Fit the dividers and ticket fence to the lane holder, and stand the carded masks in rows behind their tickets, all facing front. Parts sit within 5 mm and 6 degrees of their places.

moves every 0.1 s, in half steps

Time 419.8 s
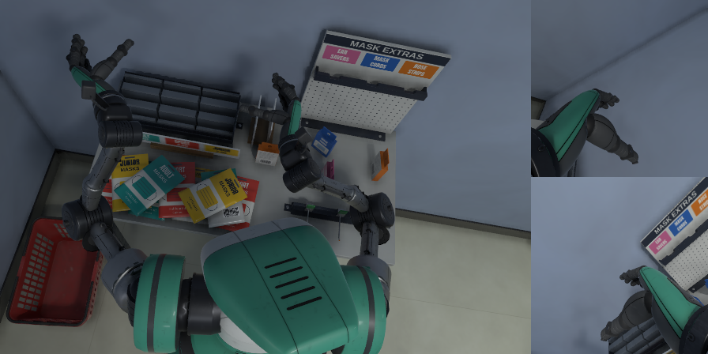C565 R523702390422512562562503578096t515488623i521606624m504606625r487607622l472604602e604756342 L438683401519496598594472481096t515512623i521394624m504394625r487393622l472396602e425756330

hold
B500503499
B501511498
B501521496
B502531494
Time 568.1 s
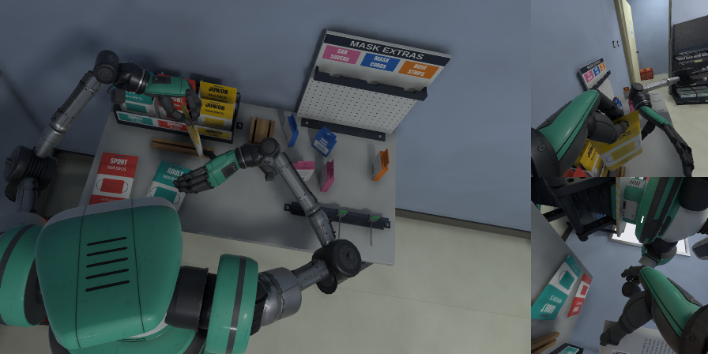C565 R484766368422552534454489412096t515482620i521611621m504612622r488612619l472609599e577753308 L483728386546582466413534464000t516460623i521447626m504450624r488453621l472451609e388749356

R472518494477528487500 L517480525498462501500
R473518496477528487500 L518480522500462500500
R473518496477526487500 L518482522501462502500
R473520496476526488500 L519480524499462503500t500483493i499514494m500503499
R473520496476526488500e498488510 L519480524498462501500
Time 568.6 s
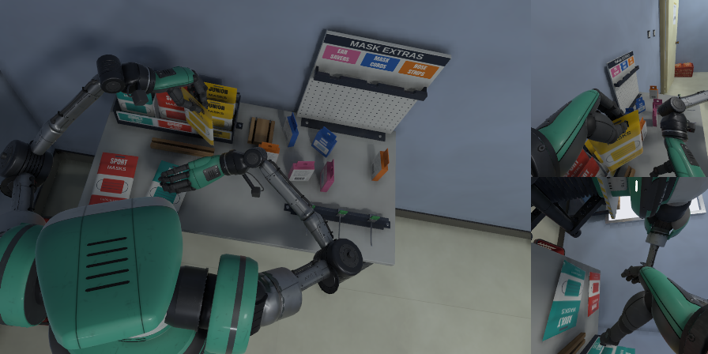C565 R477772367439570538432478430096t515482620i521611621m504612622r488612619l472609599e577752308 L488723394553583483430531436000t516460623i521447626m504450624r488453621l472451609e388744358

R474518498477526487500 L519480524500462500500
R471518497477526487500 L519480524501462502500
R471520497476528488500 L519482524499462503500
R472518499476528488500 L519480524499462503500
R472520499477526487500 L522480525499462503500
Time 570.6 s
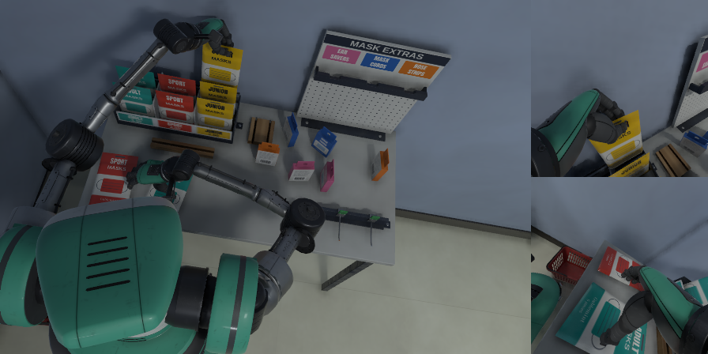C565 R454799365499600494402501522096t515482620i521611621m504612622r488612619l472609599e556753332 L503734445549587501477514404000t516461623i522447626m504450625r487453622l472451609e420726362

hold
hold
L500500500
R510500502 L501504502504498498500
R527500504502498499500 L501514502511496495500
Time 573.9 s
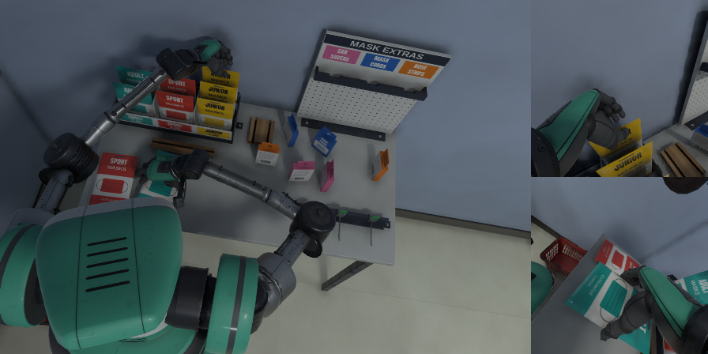C565 R461795369502600507402501519096t516488623i521609623m504608624r487607621l472602603e561749330 L502752446552585508480521404020t515471624i521436625m504437625r487437622l473435609e414739361

R483472520536498491500t499515503i500488504m500495501 L484442490496500502500
R482472518536498491500 L470452477493502504500m500499500
R482472518536498491500 L453468461491502505500
R483472520536498491500 L441486451488504506500
R485474519534498492500 L435498448486504507500
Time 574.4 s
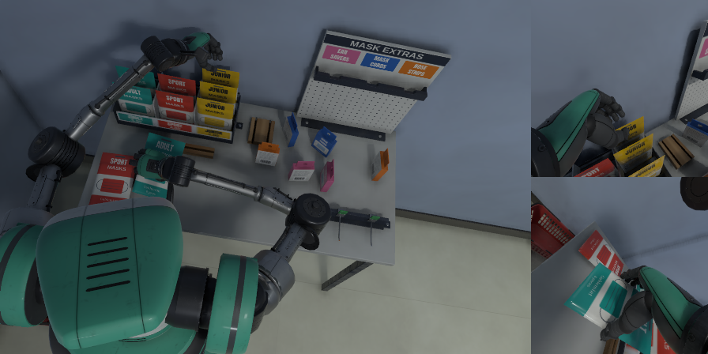C565 R457787376510591539402503518096t516487622i521608623m504608624r488606621l472602603e557747334 L493741439549587502478515404021t516471624i521435625m504435625r487435622l473433609e405737362

R485474519535498493500 L435498448486504507500
R485474519537498492500 L437498447484506508500
R483474520536498491500 L436496445484506508500
R485474519536498491500e482492514 L434496446484504508500e444500488
R485474519536496491500 L434496446483504506500e445498485
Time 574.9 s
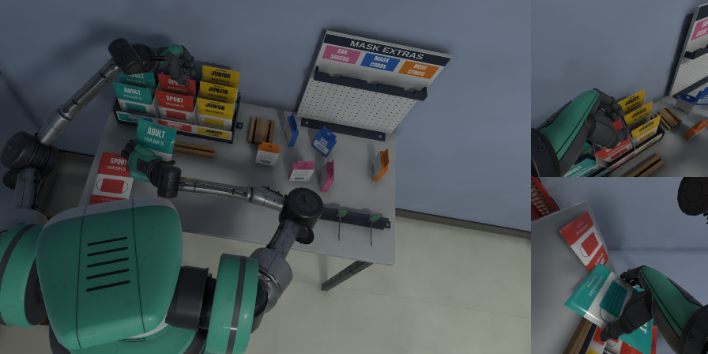C565 R453780383516573567402505518096t516487622i521608623m504607624r488606621l472602603e553746337 L476740424543590489474501403021t516471624i521435625m504435625r487435622l473433609e390739360

R486476521534496492500t498516503i500489503m500497500 L435496448484506508500
R484476522534498492500 L437498447484506508500
R486478521536498491500 L437498447486506507500
R486476521534498492500 L439498451486504507500
R489480517530498493500 L449496459488504506500
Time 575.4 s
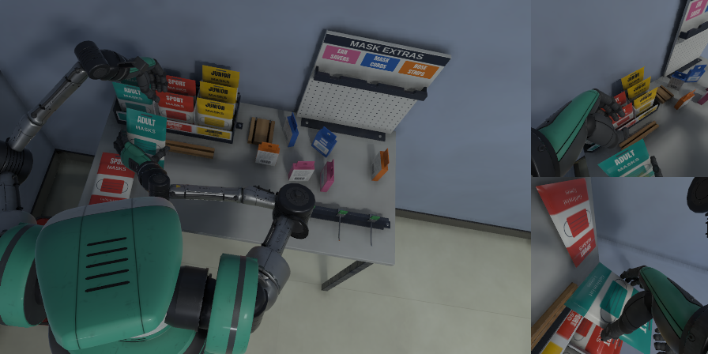C565 R449772390518546587402507517096t515487622i521608623m504608624r488606621l472602603e548746339 L458739409537590476471487405021t516471624i521435625m504435625r487435622l473433609e377740355

R491484514522498495500 L464498469489504505500
R495492507512500496500 L480500483
hold
R500500500503500501500
hold
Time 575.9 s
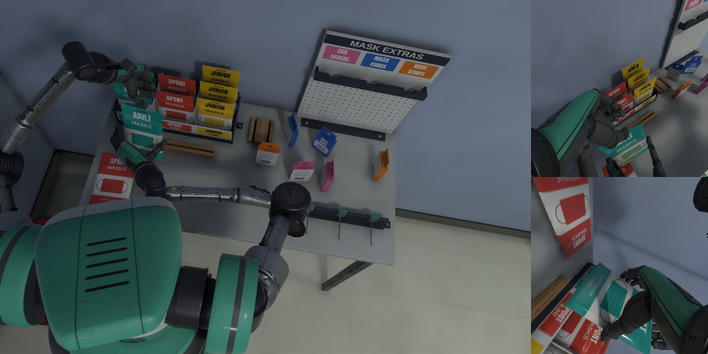C565 R448770392519536591402507518096t515487622i521608623m504608624r488606621l472602603e547747340 L453739405534590471469482407021t516471624i521435625m504435625r487435622l473433609e374740353

hold
L497510490t499498500i500501500m500502500r500502500l500502500
L494522483499500498500t500497500i499500500m500501500r500505500l500505500
L492530484t500491498i500504499m500502499
L495534487t500497500i500503500m500504500r500504500l500504500
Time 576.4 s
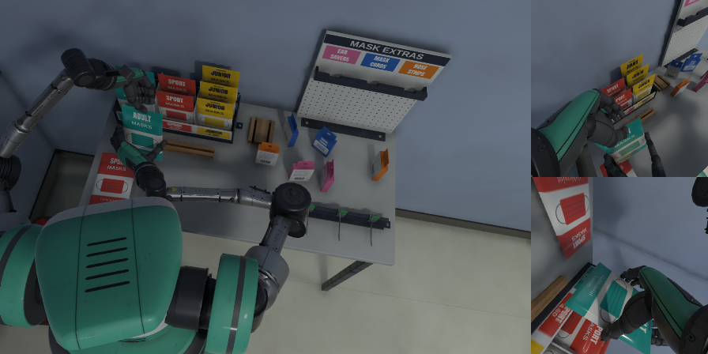C565 R448770392519536591402507517096t515487622i521608623m504608624r488606621l472602603e547747340 L452743402535589471469482407016t515467624i521437625m504436625r487439622l473437609e371742351

L499534489t500498501r500506500l500506500
L500530491i500502501m500503501r500506500
L499518494t500497500i500503500m500504500r500506500l500506500
L498508496t500495500i500504500m500505500r500505500l500505500
L499502498i500505500m500505500
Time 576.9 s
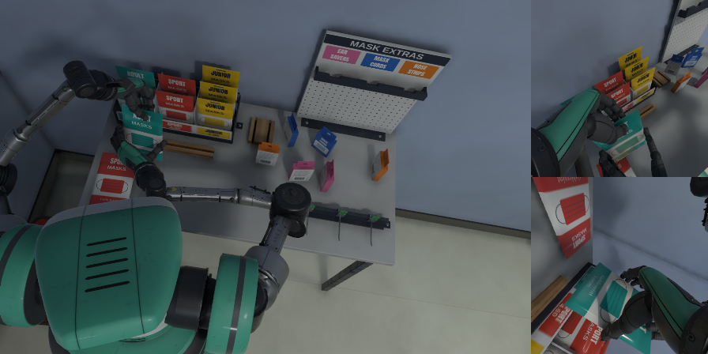C565 R448770392519536591402507517096t515487622i521608623m504608624r488606621l472602603e547747340 L452749400535589471469482407006t515463624i521441625m504443625r487447622l472445610e368746348

Lt500496500m500505500
Lt500495500i500505500m500505500
Lt499500500i500505500
Rt499511503i499491503m500497501r500497501 Lt500492497i500504498m500501499r500502500l500502500
R500496500t500504501i500497501m500499500r500499500 L500498500t501484494i499507497m501502498
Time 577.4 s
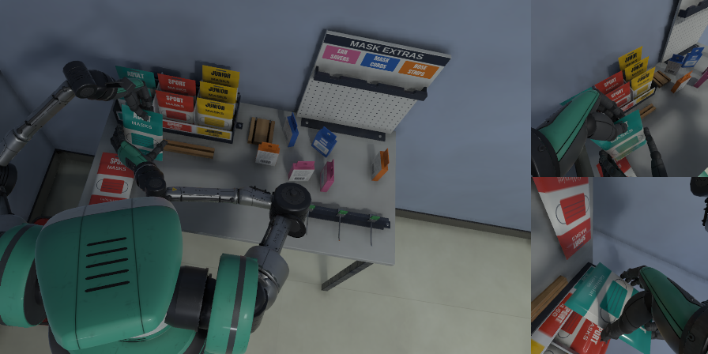C565 R448770392519536591402507517096t515487622i521608623m504608624r488606621l472602603e547747340 L452750400535589471469482407000t515461625i521446626m504448625r487449622l472447610e368746348

Rt501500500i500501500m500501500r500501500 L500496500t502477490i499509495m501504497
R500494500t501500500i500502499m500502499r500502500l500502499 L500494500t502479491i499510495r501503498
R500494496497500499500t500499500i500502499m500502499r500502499l500503498 L501494502i499512495m500506497r501505498l500501500
R494496483494500501500t500498500i500502498m500503498r500503499l500503498 L505488518
R486498473487498502500t500494497i500505496m500506496r500505497l500506495 L504480534502498499500r501503499
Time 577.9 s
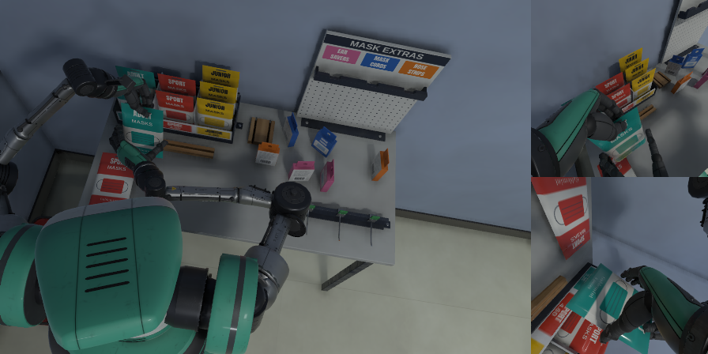C565 R448769390519538591402507517096t515485622i521610622m504610623r487609621l473603603e546747340 L452748402535589471469482407000t516458624i520445625m504448625r487452622l472449610e370745350

R480508474475498504500t500496498i500503498m500504498r500504498l499508495 L492458540513498498500
R477516481466498504500t500498498i500501500m500501500 L475436535523496497500
R476522483462496506500i500498502m500498502l499503498e483492511 L461422525529494496500
R474522484462496506500t500501500i500498501 L454420515531494495500e465476484
R475522486462498506500 L450418512533494494500e460476480
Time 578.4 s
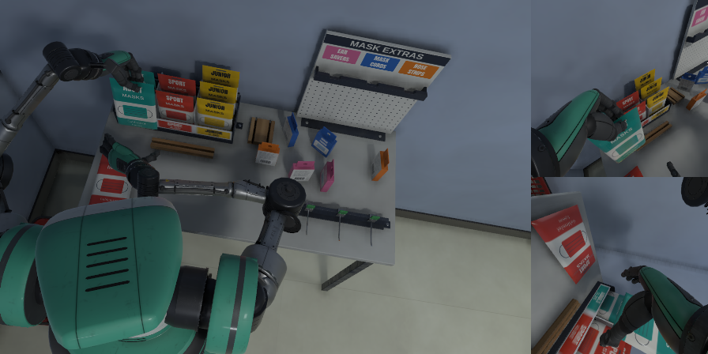C565 R441774384515563576401508512096t515481619i521612621m504613622r487613619l472610598e542745343 L445732411538592491473502404000t516458624i520445625m504448625r488452622l472449610e367739350

R475522486461496507500 L454418515535494493500
R477524487461496507500 L461428534531496495500
R476522488462496506500 L470440556525496496500
R476524488462496506500 L491464579514498497500
R477526490462498506500 L506484594508498498500
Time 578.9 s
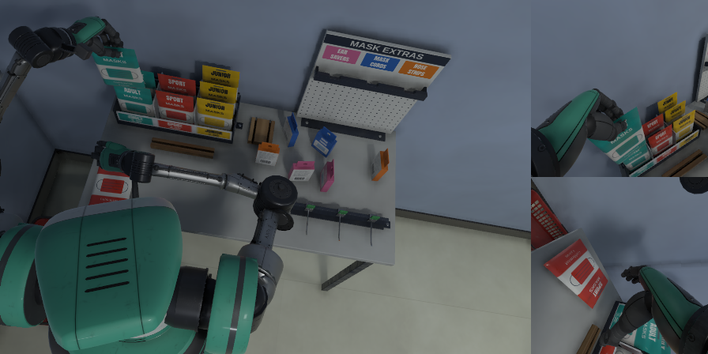C565 R434782379509586550400507506096t515482620i521611621m504612622r487613619l472610598e537747344 L436714424542590515477526406000t516458624i520445625m504448625r488452621l472449610e366734350

R477526490462498506500 L515496600
R476526488462496506500 L515502598
R476526488462496506500 L514520585496500502500
R476526488462496506500 L511542569492500502500
R476526488462498506500 L507564548487500502500
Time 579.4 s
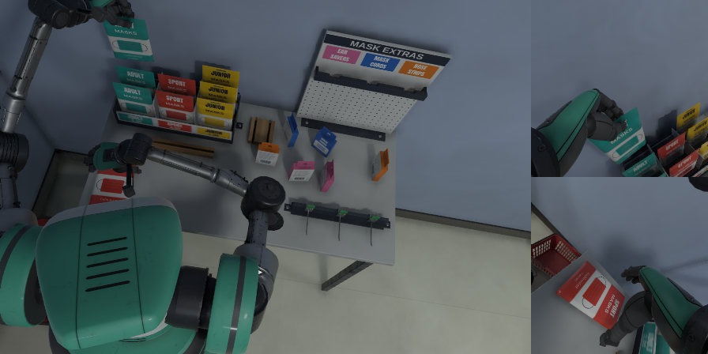C565 R428789375504599516400504501096t515482620i521611621m504612622r487613619l472610598e529751344 L439718448541590513476524406000t516458624i520445625m504448625r488452621l472449610e381729358

R478530489464498505500 L506574533486498503500
R484542490472498503500 L505570522487498502500
R490550494483498502500 L504556516489500501500
R495534496492500502500 L502532508
L501510502498500501500t501481492i500514495m500505498r500501499
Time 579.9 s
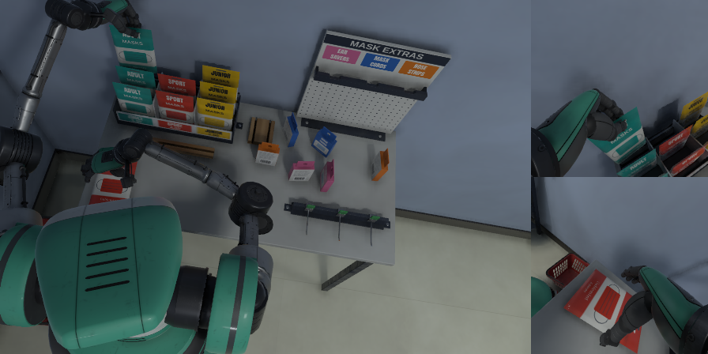C565 R424799372501600494400501499096t515482620i521611621m504612622r487613619l472610598e523757343 L440734454540591503476513404000t516458624i520445625m504448625r488452621l472449610e386732360

hold
hold
R500500500
hold
R498510501 L500506500500502500500
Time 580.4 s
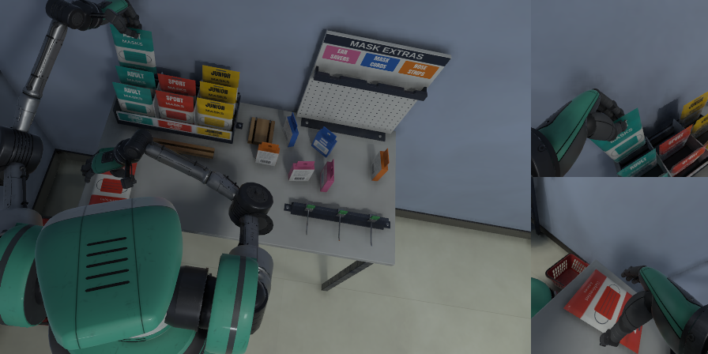C565 R424800372501600494400501500096t515482620i521611621m504612622r487613619l472610598e523757343 L440734453540592503476513404000t516458624i521445626m503448625r488451621l472449610e386732360

R498526501 L500516500501506497500
R498538501 L501534502500506496500
R498538501 L503554501501504497500e487528493
R500530500t500505503i500495503m500494503r500493503l500491506 L504560500
R500518500t500511505i500490505m500489503r500488503l500487508 L502550499
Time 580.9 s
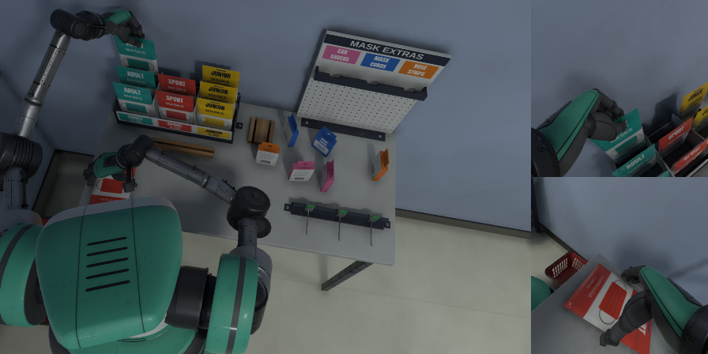C565 R423808372501600494400501500096t515483621i521611622m504611623r487611619l472608600e522760341 L441745454542591502473514405000t516458624i521445626m503448625r488451621l472449610e384738358

R500508500t500512504i500487504m500488502r500488502l501488507 L500538500
R502510499t500501500i500499500m500488501l501492504 L500536500
R504512500m500491501r500500501 L501538502
R504514500t500503501i500502499l500496501 L501538502
R504516500500500496500m500493502l500497501 L501534502
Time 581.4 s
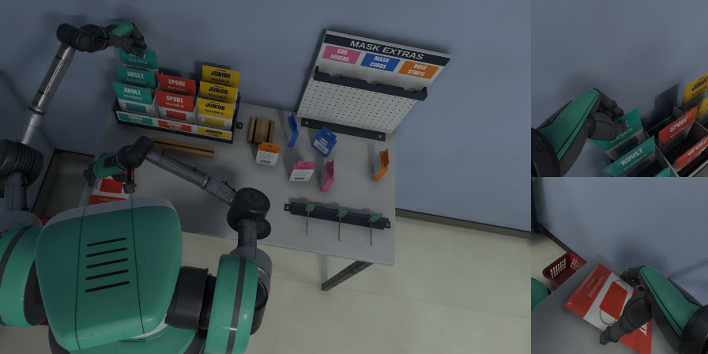C565 R422808372499600495400499500096t515483621i521608623m504606623r487605622l473593608e522761341 L441756454542591502473514405000t516458624i521445626m503448625r488451621l472449610e383743357

R506520499t500510503i500497501m500503500r500499500l499509496 L500524500
R506520499t500518505i500493503m500501501r500498500l499511495 L498514501
R504520500t500525505i500489503m500498501r500497501
Rt500524504 Lt500481492r500501500
Rt500528505i500485504m500493503l500499501
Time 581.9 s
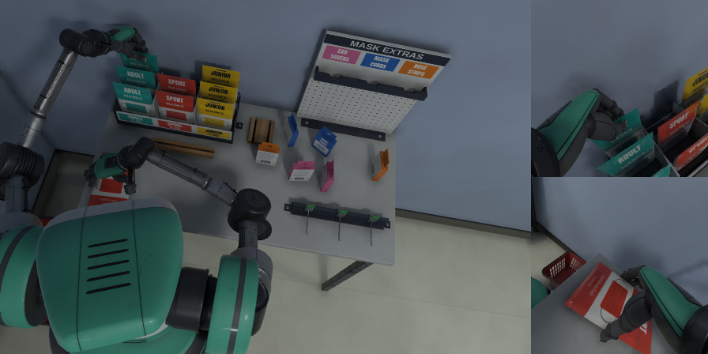C565 R423808372499600496400499500096t515486622i521608623m504608623r487606622l472601604e522761340 L441759453542591502473515405000t516458624i521445626m503448625r487451622l472449610e383745356

Rr500497501
R502518499t500525505 L499506503t500490497i499507498m501502499r500501500
R502514499t500524505i499487504 Lt501500500i500501500m500501500r500500499
R502510499t500523505m500494502r500498501 Lt500501500i500499500m500499500r500499500l500499500
R503508501t500522505 Lt500501500i500498500m500498500r500498500l500498500
R502494499i500487504 L498502501t499501500i500498500m500497500r500497500l500497500
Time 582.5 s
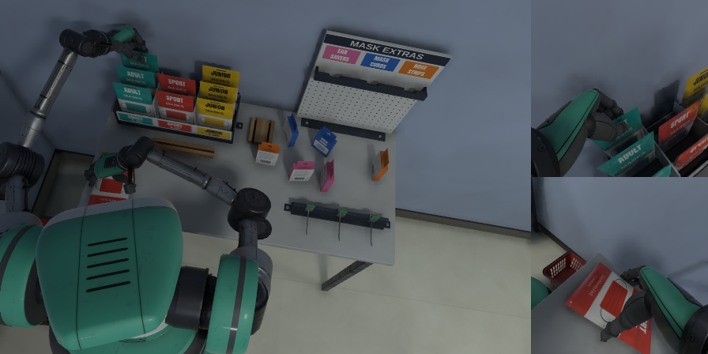C565 R423808372499600495400499499096t515487623i521608623m504608624r487607622l472600605e522761341 L441759454542591502473514405001t516461625i521443626m504446625r487449622l472448609e383745356

R502472499t500521505 L498496501t499502500i500497500m500497500r500497500l500496500
R504448503505500497500t500520504e507470514 L500486500t499509500i500493499m500491500r500489500l500491500
R507434505514500497500 L502474499t499510500i500493499m500490500r501491500l500487500
R514440509523500497500 L502462499r500492500l500490500
R517456511530500498500 L500452500t500503500r500494500l500494500
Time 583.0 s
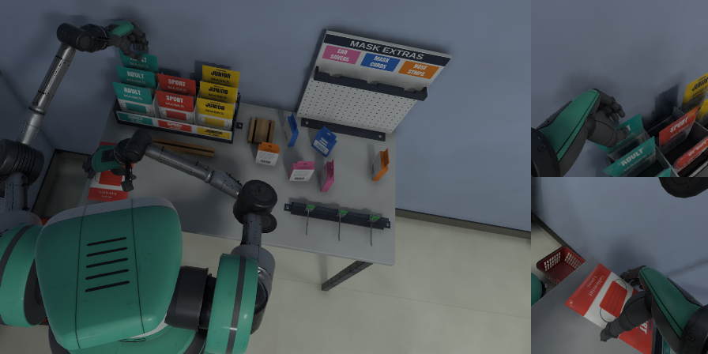C565 R425795374502600508400502500096t515487623i521608623m504607624r487606622l472600605e526754343 L441753454542591502473514405020t515471625i521435625m503435625r488438622l472434609e383743357

R521470514534500496500 L499444498
R521472514536500495500 L502442495498500501500
R521472514537500497500 L503452480496500500500
R521472514537500497500 L506470459491498500500
R520472512535500498500 L507484440489496501500
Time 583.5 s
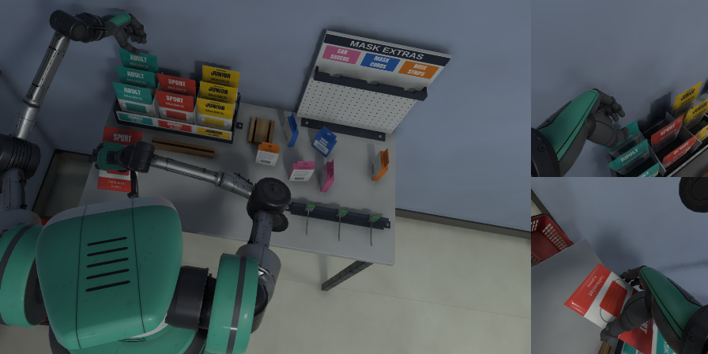C565 R431787380505591541400504501096t516487623i521608623m504607624r487606622l472600605e534750344 L442742448542591498474510404021t515471625i521435625m503435625r487435622l472433609e383738358

R518474513535500498500 L508492433487498500500e466506486
R519476515536502495500e521486498 L510496432487498500500
R519474515536502495500e521486498 L510498432485498501500
R522474516537500497500 L509498430485498501500
R521476514537500497500 L509498430485498501500
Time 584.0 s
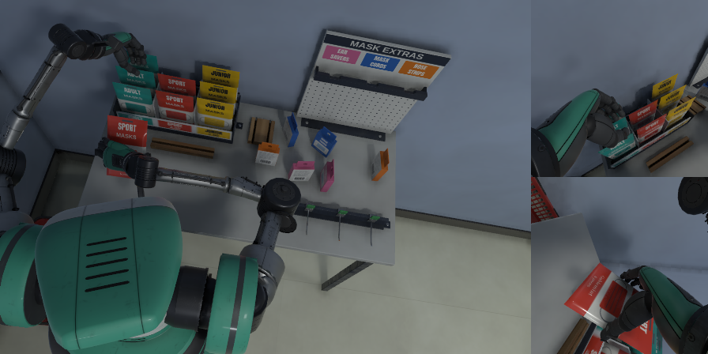C565 R437780385507572569400506504096t516487623i521608623m504607624r487606622l472600605e540747343 L444740429541590489477498403021t515471625i521435625m503435625r487435622l472433609e374740354

R521474514536500495500t499520504i500488504m500495501 L512496431484498499500
R522476516534500496500 L510496432484498499500
R520478517535500498500 L510496432487498500500
R520478517537500497500 L509496435487498500500
R518478513534500496500 L509496444487498500500
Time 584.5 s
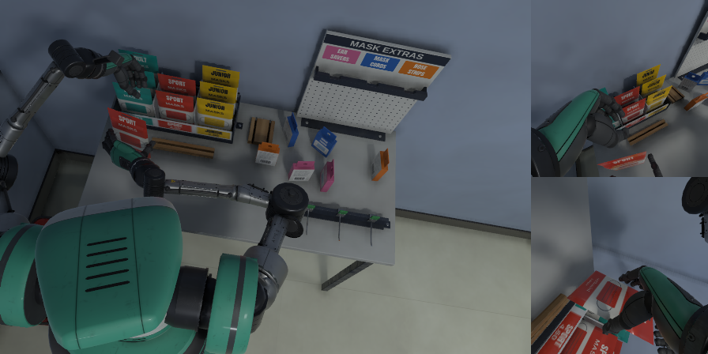C565 R442772391509546588400507506085t515501626i521598627m504604625r487605622l472600605e545748340 L447739411542588479479486403021t515471625i521435625m503435625r487435622l472433609e370741351

R514482511528502497500t500514502i500493502m500494501l500498501 L508498458489500501500
R509488509517502498500t501507501i500496501m500495501 L504500473494500501500
R505496504t500492498i500504498m500496500r500498499 L501500488
Rt500495497i500500497m500493499r500492499l500495502
Ri500498498m500491500r500490499l500493503
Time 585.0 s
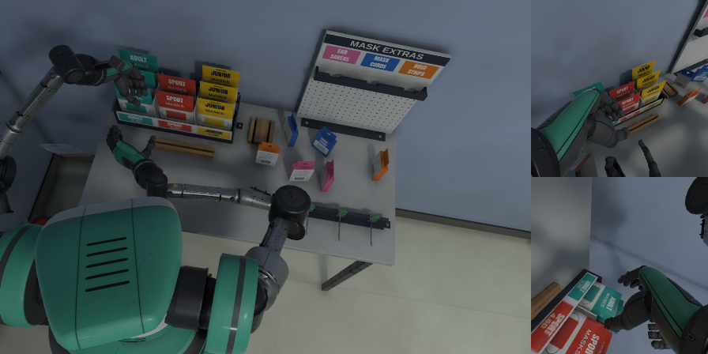C565 R444770392510537593401507508076t515504625i521594627m504595625r487598622l472595607e547749339 L448739406542588476480483404021t515471625i521435625m503435625r487435622l472433609e369742350

Rt500499499i500495498m500495500r500489500
Rt500501500i500499499m500496500r500495500
R500498500t500504500m500499499r500497500
Rt500510500i500497501m500498500
Rt500499500i500498500
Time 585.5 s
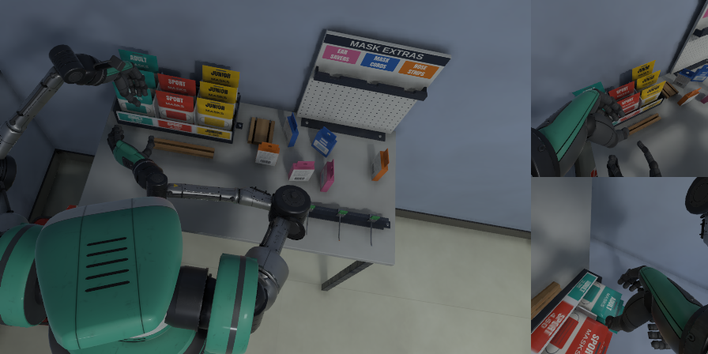C565 R444770392510537593401507508065t515510624i521590626m504589625r487590622l472591608e547749339 L448739406542588475480483404021t515471625i521435625m503435625r487435622l472433609e369742350

hold
Rt500495500
hold
Rm500501500
hold
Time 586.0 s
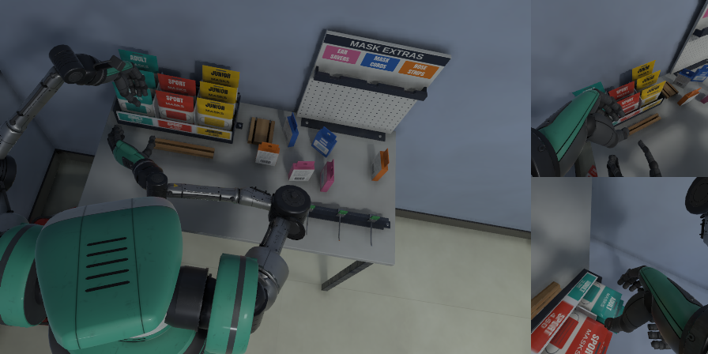C565 R444770392510537593401507508070t515505625i521589625m504589626r487590622l472591608e547749339 L448739406542588475480483404021t515471625i521435625m503435625r487435622l472433609e369742350

hold
hold
L476506497505498504500
L447512493509498509500
L422518493513498511500
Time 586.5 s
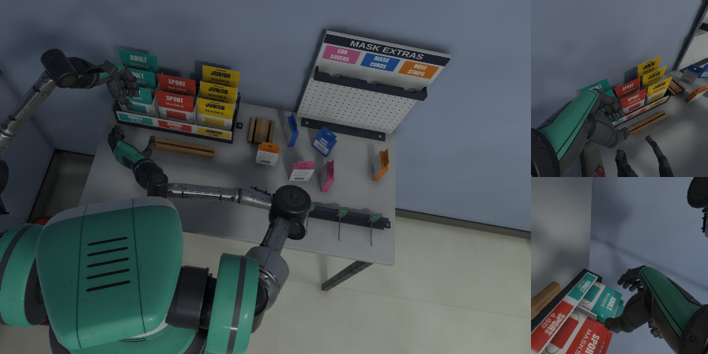C565 R444770392510537593401507507070t515505625i521589625m504590625r487590622l472591608e547749339 L441741405538590480481486403021t515471625i521435625m503435625r487435622l472433609e365742348

L406522492514498513500
L399524491514498515500
L401526490514496515500
L401526490514496515500
L401526490515498517500
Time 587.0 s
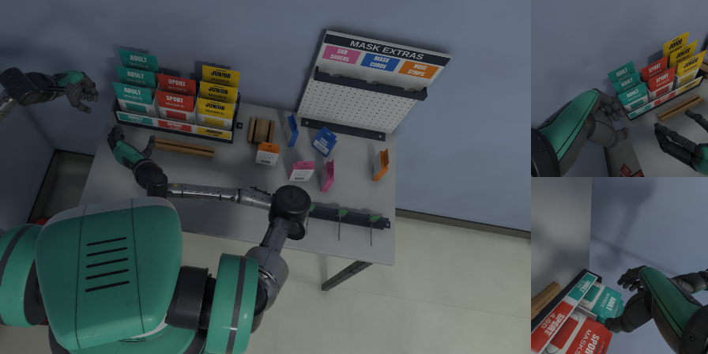C565 R444770392510537593401507507070t515505625i521589625m504590625r487590622l472591608e547749339 L413748403525597494486498401021t515471625i521435625m503435625r487435622l472433609e347741329

L399526491515498517500
L398526490514496515500
L400528489514496515500
L404530489514498515500e478364396
L410540490514498515500e497384416
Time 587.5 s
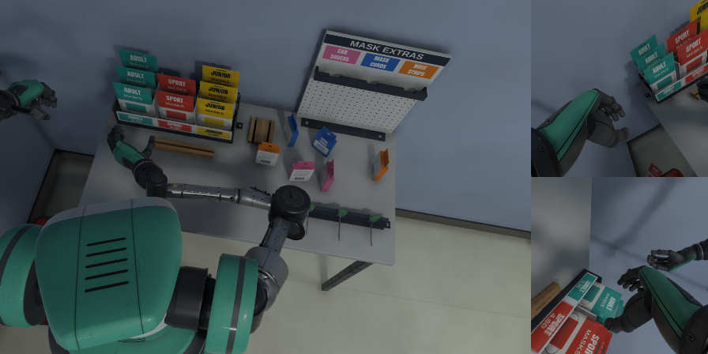C565 R444770392510537593401507508070t515505625i521589625m504590625r487590622l472591608e547749339 L386756401511599508487510401021t515471625i521435625m503435625r487435622l472433609e335716302

L411550489513496511500e506418434
L419564488510498511500
L427576486509498509500
L442586487507498505500
L455594487504498503500
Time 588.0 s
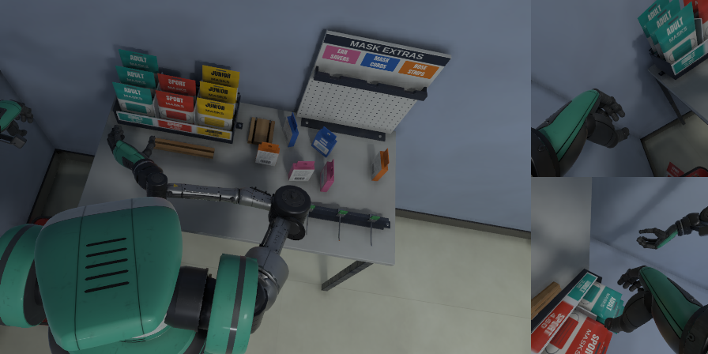C565 R444770392510537593401507508070t515505625i521589625m504590625r487590622l472591608e547749339 L367776398503599517488517402021t515471625i521435625m503435625r487435622l472433609e336703291

L466598486
L472600485501500502500
L475600486
L477598487
L481582489
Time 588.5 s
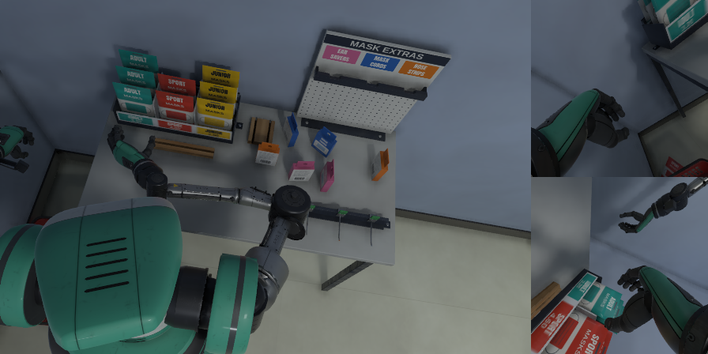C565 R444770392510537593401507507070t515505625i521589625m504590625r487590622l472591608e547749339 L359803393503599517488517402021t515471625i521435625m503435625r487435622l472433609e334712294

L486562491
L493534495
L497510499
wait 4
Rt500499500i500501501
Rt500496500i500505501m500502500r500501500
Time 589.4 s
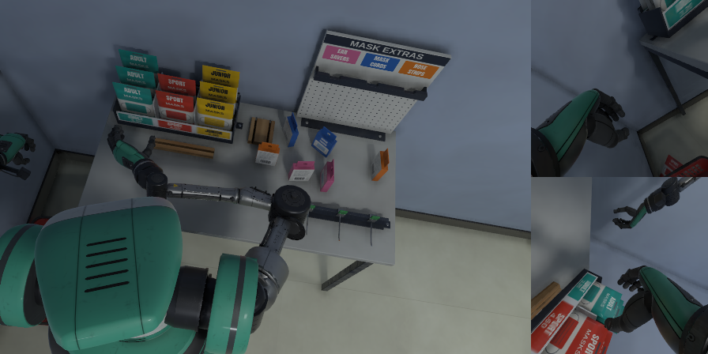C565 R444770392510537593401507508071t515504625i521591626m504590625r487590622l472591608e547749339 L358809393502598517488517402021t515471625i521435625m503435625r487435622l472433609e334717295

Rt500490500i500509500m500508500r500505501l500503499
Rt500488499i500513498m500513500r500510501l500507497
Rt500489499i500508499m500513500r500513500l500511495
Rt500493499m500509500r500511499l500510495
Rt500496499i500501500
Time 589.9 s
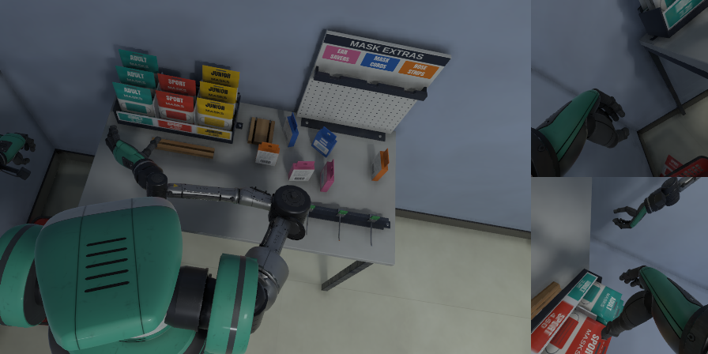C565 R444770392510537593401507508096t515489623i521603625m504606626r487606622l472603603e547749339 L358809393502598517488517402021t515471625i521435625m503435625r487435622l472433609e334717295

Ri500502500
hold
Rt500503501i500499501m500499500
R501502502499502503500t500510502i500491501m500494500r500494500l500496503 L509486504t500503500i500498500m501498500r500497500l500497500
R505504504497506508500t500515501i500488500m500488499r500488500l500491505 L522464511
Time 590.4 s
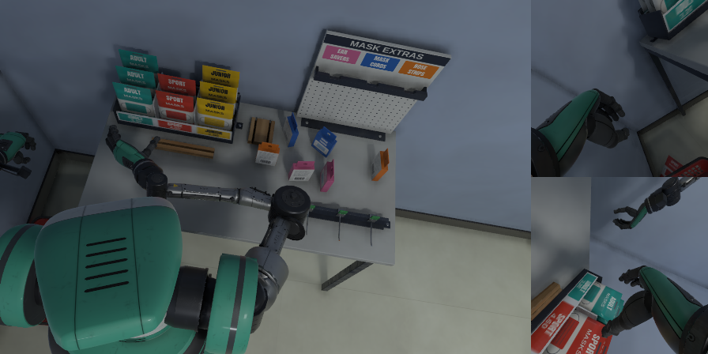C565 R444770393510537592401506509090t515495625i521598626m504602626r487603622l472602604e547750339 L359807394502598517488517402023t515472625i521434625m504434625r487433622l472432610e334717295

R506504508496510513500t500512500i500488500m500489500r500488500 L534440518i500498500m500498500r500498500
R508506512493516517500t500509500i500489500m500489500r500488500l500493503 L544420525
R509508513492518520500t500510500i500488500m500488500r500488500l500491503 L550412526
R510508515493518522500t500512500i500488500m500488500r500488500l500491502 L552410527
R510508515493518522500t500511500i500488500m500488500r500488500l500489501 L554410526498500496500
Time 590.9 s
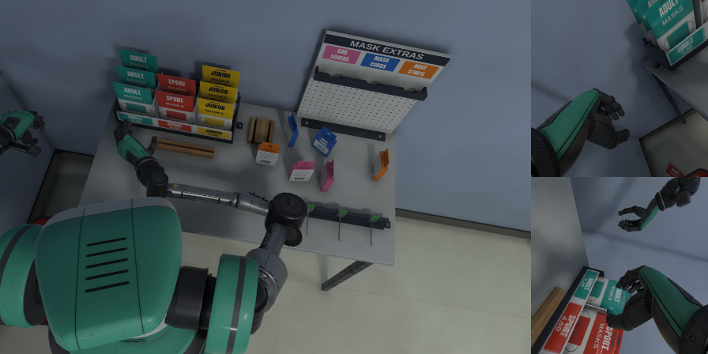C565 R446772396517546587403490524052t515513625i521578625m504583625r487582622l473587609e546756336 L372785401502599517488517402026t515474625i521433625m504433625r487432622l472430609e334713296

R509510513493518522500t500510500i500488500m500488500r500488500l500488500 L557410523499502494500
R512508514493518522500t500509500i500488500m500488500r500488500l500488500 L560412516499502489500
R512508514492518520500t500509500i500489500m500488500r500488500l500488500 L565416512499502485500
R510508515494518519500t500510500i500494500m500489500r500489500l500488500 L566418506497504481500
R509510513493518522500t500506500i500496500m500494500r500494500l500495500 L567420504495504478500
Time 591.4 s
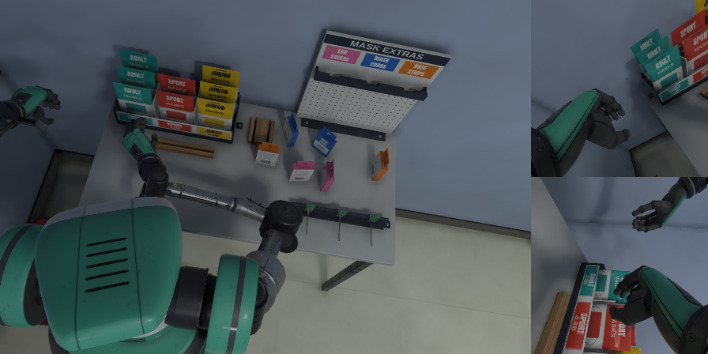C565 R449775400521555581412474541021t515528625i521563626m504564626r487564622l473567609e543762333 L389762404515598515488517402026t515474625i521433625m504433625r487432622l472430609e334717300

R510508515493518522500t500505500m500496500r500497500l500495500 L569424498495506473500
R512508514492518520500t500502499i500498499m500499499e493514495 L572426492495506469500
R512508514492518520500t501508498i500496499m500497499e493512495 L573426489494506467500
R512508514493518522500t500502500i500501500m500499500e490516494 L573428489494506467500
R510508515493518522500 L573430489494506467500
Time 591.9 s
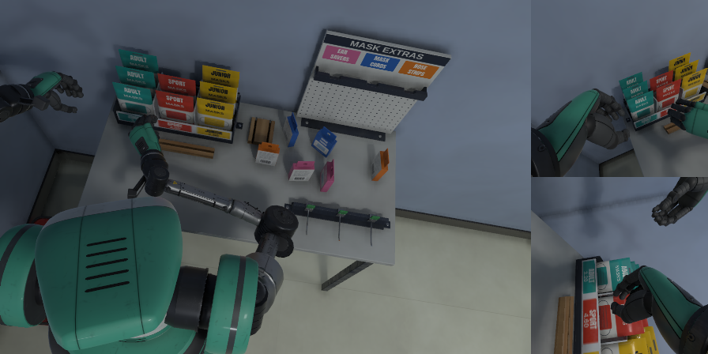C565 R452778403522565572428461557012t515534624i521560625m504561625r487562622l473564609e541767331 L410742402543590509488515402026t515474625i521433625m504433625r487432622l472430609e335723307

R510510515493518522500 L575432488494506467500
R512508514493518522500 L575430488494504467500e516520544
R512510514492518520500 L575432488494504467500
R512508514492518520500 L569438489495506469500
R512510514493518522500 L554450492496506475500
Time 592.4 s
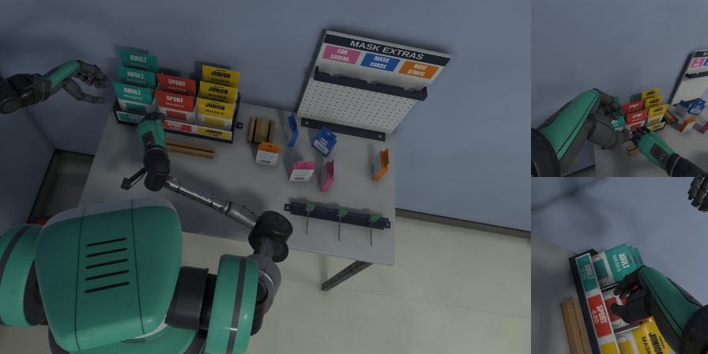C565 R455781407520575563447454571014t515532625i521562625m504561625r487562622l473564609e538771329 L430724399567574502488514402026t515474625i521433625m504433625r487432622l472430609e340730319

R513508516493518522500 L534468496498502483500
R512508514492518520500 L514486497
R512508514494518519500
R511508512495518521500
R512508514493518522500
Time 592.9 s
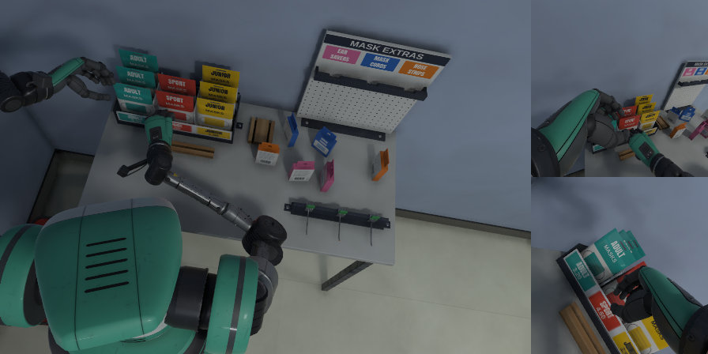C565 R458784411514582555470450581014t515532625i521562625m504561625r487562622l473564609e534774327 L433721399571570501488514402026t515474625i521433625m504433625r487432622l472430609e341731322

R512510514491518522500
R512510514492518520500
R512508514492518520500e489506501 L500500500
R511506512493516517500
R509506509496512513500
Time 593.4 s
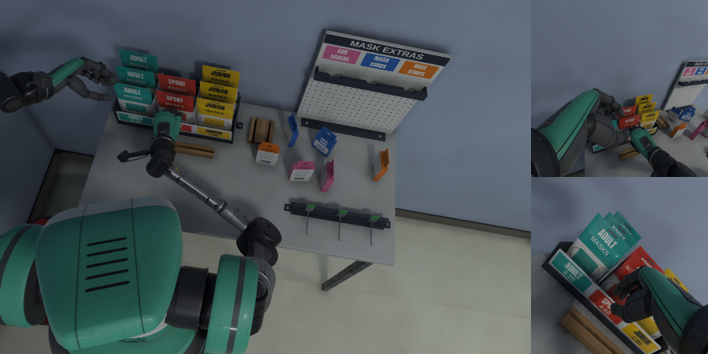C565 R461786414507588547492453588014t515532625i521562625m504561625r487562622l473564609e531777326 L433721399571570501488514402026t515474625i521433625m504433625r487432622l472430609e341732322

R505504506497508508500
hold
hold
R500500500503500501500
R500506509504504503500
